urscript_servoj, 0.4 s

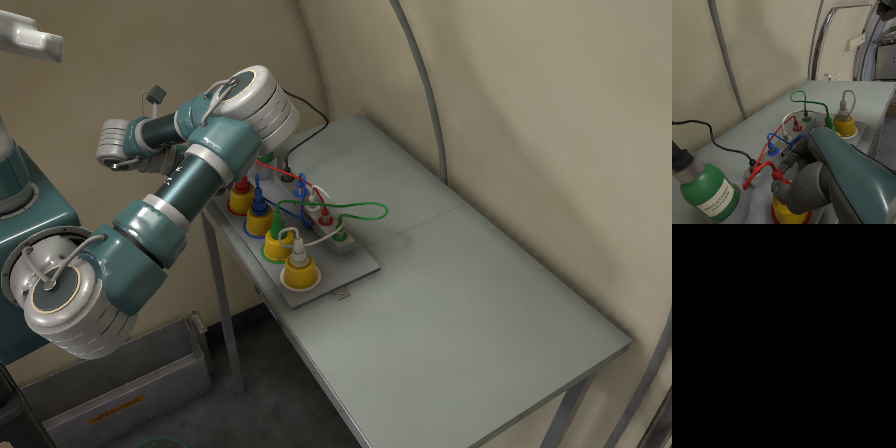R joints 111 -9 -109 114 -111 115 29, 450 108 103, 76 18 -63, 26 -96 4, 2, tips 16 35 124, 16 59 124, 7 46 62, -10 43 56, -20 38 54. Torso joints 629. Base. Camera -13 -707 794, 49 56 -67, 75 -66 0
servoj([1.9314, -0.1546, -1.8987, 1.9881, -1.9418, 2.0087, 0.5119])
rq_move(249)
set_thumb([0.016, 0.035, 0.124])
set_index([0.016, 0.059, 0.124])
set_middle([0.007, 0.046, 0.062])
set_ring([-0.010, 0.043, 0.056])
set_little([-0.020, 0.038, 0.054])
set_torso([0.629])
set_base([0.000, 0.000, 0.0000])

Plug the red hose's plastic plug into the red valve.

servoj([1.9136, -0.1520, -1.9019, 1.9886, -1.9568, 2.0147, 0.5134])
rq_move(255)
set_thumb([0.017, 0.046, 0.120])
set_index([0.018, 0.049, 0.121])
set_middle([0.007, 0.045, 0.062])
set_ring([-0.011, 0.043, 0.056])
